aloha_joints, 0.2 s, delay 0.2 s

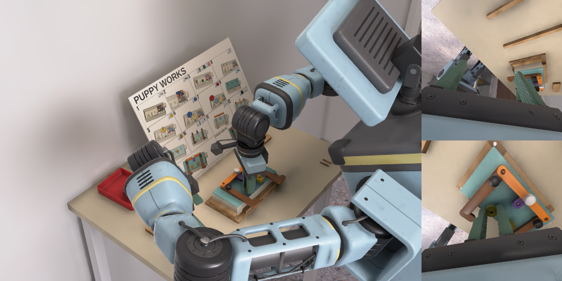R joints 121 -6 -91 82 90 -89 31, 446 114 65, -1 0 -100, 83 -56 0, 20. L joints 139 65 -109 100 -54 91 -99, 436 321 127, -34 -37 -87, 75 -66 -1, 90. Torso joints 352. Base. Camera -161 980 1068, 50 -59 -63, -77 -64 -1
[2.419, 1.139, -1.898, 1.748, -0.935, 1.590, -1.722, 0.82, 2.104, -0.097, -1.596, 1.424, 1.576, -1.550, 0.549, 0.18, 0.352, 0.000, 0.000, 0.000]

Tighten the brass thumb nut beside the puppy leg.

[2.419, 1.138, -1.898, 1.747, -0.935, 1.589, -1.723, 0.82, 2.112, -0.095, -1.605, 1.424, 1.586, -1.538, 1.404, 0.10, 0.352, 0.000, 0.000, 0.000]
